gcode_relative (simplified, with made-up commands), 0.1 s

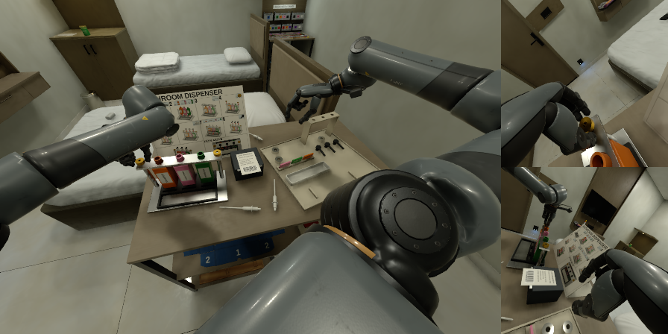R 432 -501 242, 16 30 -94, 82 48 29, 19, tips 17 22 124, 26 72 125, 6 44 75, -13 40 67. L 655 4 162, 0 0 -100, -44 -90 0, 31, tips 17 -23 123, 26 -70 125, 6 -71 125, -13 -40 66. Base. Head -38 48. Camera 112 -48 563, 53 -41 -74, -62 -79 0

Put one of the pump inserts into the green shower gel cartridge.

T1 G91 G1 X0.0 Y0.0 Z0.0 A0.0 B0.0 C0.0 S19.4
T2 G91 G1 X0.0 Y0.4 Z0.4 A0.3 B0.0 C7.2 S30.6
